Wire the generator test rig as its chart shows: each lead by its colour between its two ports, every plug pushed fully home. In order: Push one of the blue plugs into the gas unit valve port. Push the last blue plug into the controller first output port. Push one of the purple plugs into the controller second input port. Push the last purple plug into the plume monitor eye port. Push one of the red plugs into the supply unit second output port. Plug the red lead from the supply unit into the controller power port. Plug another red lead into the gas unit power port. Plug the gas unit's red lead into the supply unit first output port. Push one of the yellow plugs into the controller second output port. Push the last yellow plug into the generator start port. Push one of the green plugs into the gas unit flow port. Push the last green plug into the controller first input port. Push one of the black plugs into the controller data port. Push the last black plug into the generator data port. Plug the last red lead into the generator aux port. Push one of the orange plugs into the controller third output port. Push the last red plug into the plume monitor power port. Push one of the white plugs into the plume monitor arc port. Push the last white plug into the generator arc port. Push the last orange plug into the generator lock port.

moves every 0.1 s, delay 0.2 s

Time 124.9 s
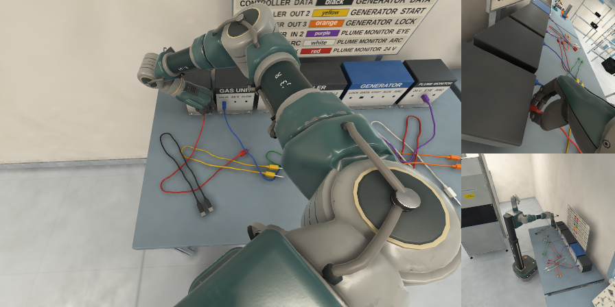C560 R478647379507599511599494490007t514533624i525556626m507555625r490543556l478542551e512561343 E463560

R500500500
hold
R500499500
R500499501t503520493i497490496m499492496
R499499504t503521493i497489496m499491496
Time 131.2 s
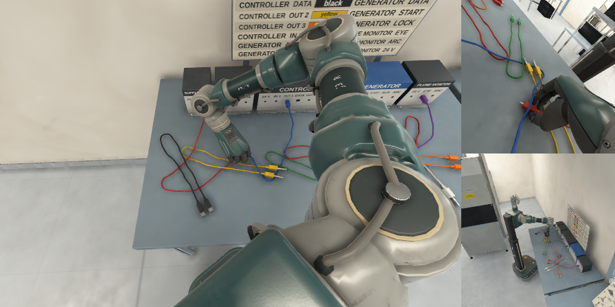C560 R509659339513599503560495420011t515530625i524558625m506554625r490540566l479539559e548566343 E463560

R499500499r500500497l501501497
R497500497r500500497
R494499495r500500497l500500498
R490499491r500500497l500500498
R488498489e492499502
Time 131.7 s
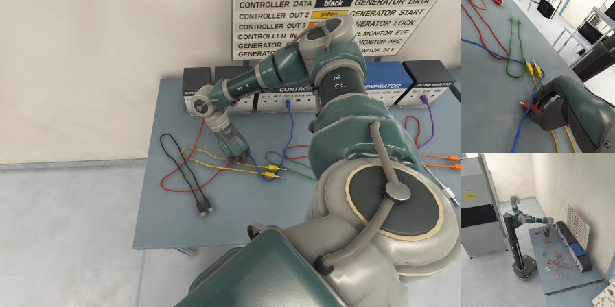C560 R509659339513599503560495420007t515533624i524556626m506555624r490540562l479540556e548566343 E463560

R489498491m500493497r500501497l500501498e492498502
R492497494
R497490496
R500481498t502518495r500501498l500501498
R502467500500499500500
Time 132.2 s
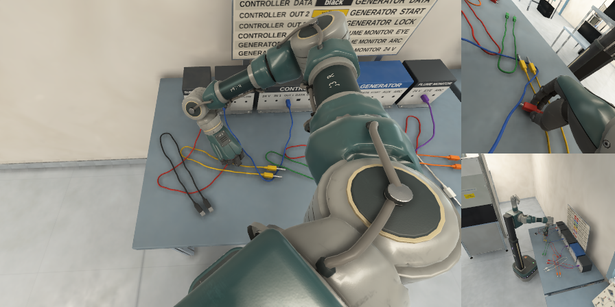C560 R504657335513599503560495420007t514533624i524556626m506555625r490541558l479541553e544565344 E463560

R505457502500496500500
R511460509500490500500t502518494i498490496m499492496r499501499
R519471515500483500500
R527485523500475499500
R533495528500470499500
